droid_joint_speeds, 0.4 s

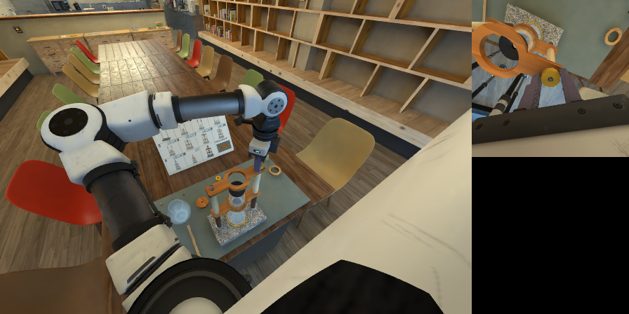R joints -16 109 79 121 68 89 -142, 498 -295 1064, 0 0 -100, 56 -83 0, 33. Torso joints 672. Base. Head -32 46. Camera 238 -42 1465, 59 -37 -72, -53 -85 0

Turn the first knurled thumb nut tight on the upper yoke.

[0.00, -0.02, -0.01, 0.00, 0.02, 0.02, 0.17, 0.82, 0.000, 0.000, 0.000, 0.000, 0.00, 0.00]
